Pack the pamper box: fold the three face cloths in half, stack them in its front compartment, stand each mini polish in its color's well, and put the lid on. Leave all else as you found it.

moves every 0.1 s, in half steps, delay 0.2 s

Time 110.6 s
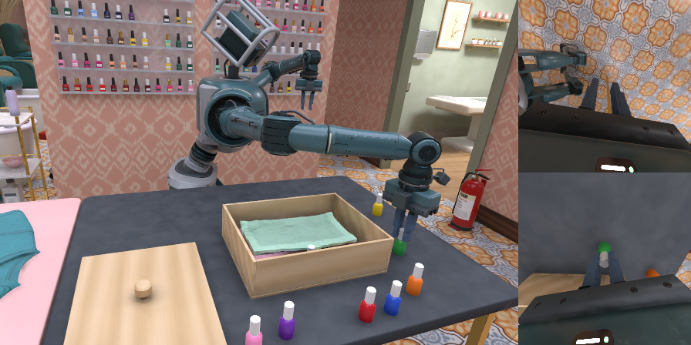C521 R589603424500600500557500418015e515548436 L557569628500600500600500499023e517536689

R497418500500502500500e500470506
R493426498
R486434494500502500500
R476446489500504500500
R460462483500508500500
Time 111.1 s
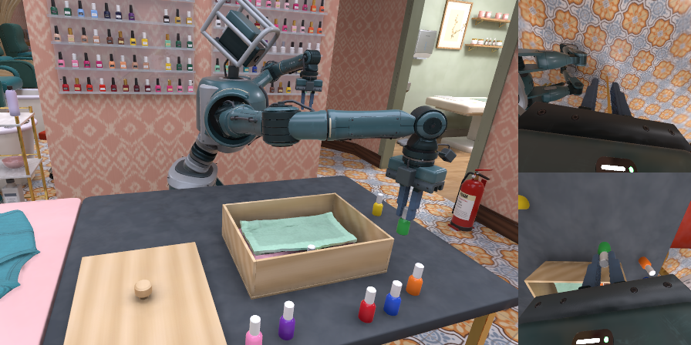C521 R588588424500600500556500417015e515543437 L557569629500600500600500499023e517536689

R447476478500510500500
R435488473501510501500
R429494470501510501500
R425496468500510500500
R425496468500512500500
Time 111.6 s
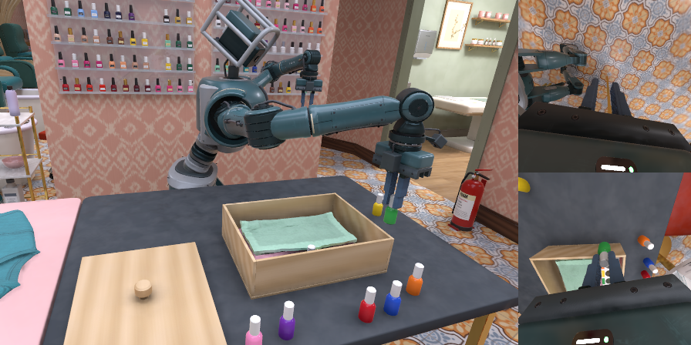C521 R575580418500600500550500413015e506544434 L557569628500600500600500499023e517536689

R424498467500512500500
R429498470501510501500
R450498478501506501500
R474500489500504503500
R485500495
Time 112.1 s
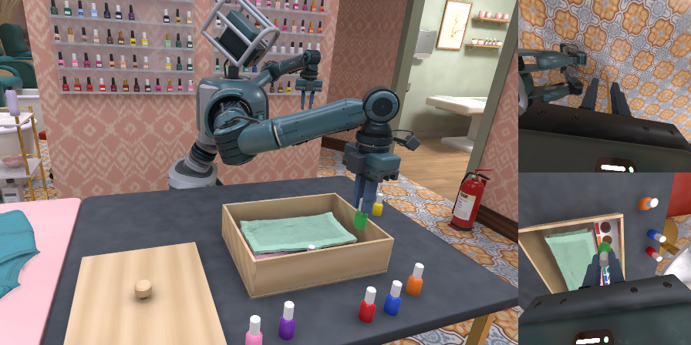C521 R556579410500600500541500409015e490552430 L557569628500600500600500499023e517536689

R486498494500502500500
R486498494
R486500494500502500500
R487500495500502500500
R487502495500502500500
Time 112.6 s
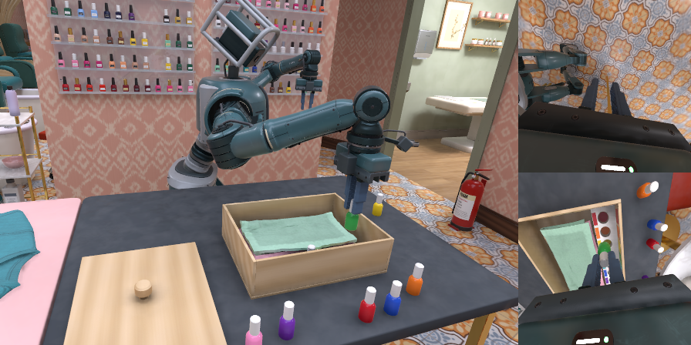C521 R552579408500600500539500408015e487554429 L557569628500600500600500499023e517536689

R486502494500502500500
R485500492500504500500e492504500
R478500490500504500500e479496500 Le499498499
R461508484500506500500e462496500 Le499498499
R451526479499508501500
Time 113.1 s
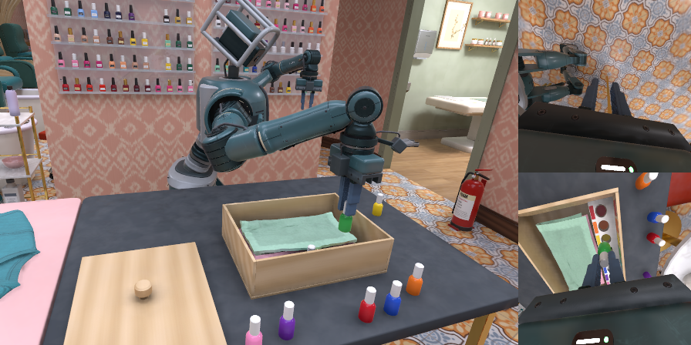C521 R548579407500600500537500407015e485556429 L557569628500600500600500499023e517536689

R453540478
R471548486
R492556497
R497548500
R499524501
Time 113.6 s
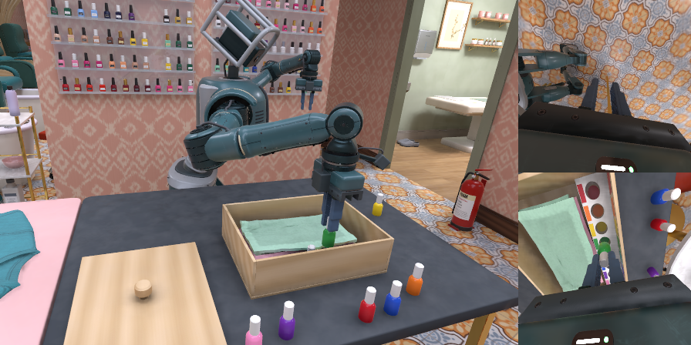C521 R540588403500600500533500406015e475556430 L557569628500600500600500499023e517536689

hold
R501500501
hold
R500504500
R500510497
R499516496
